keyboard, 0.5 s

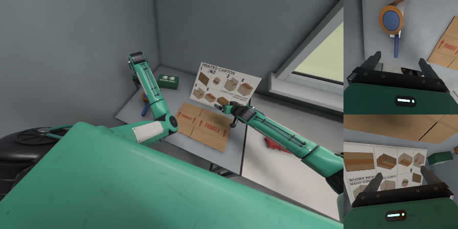R 359 622 491, -13 60 79, -99 -8 -11, 110. L -178 549 567, 0 100 0, 93 0 -36, 110. Base. Camera 1566, 0 83 55, 100 0 0

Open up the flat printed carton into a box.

R> d25 f22 s67 k25 e15 j11
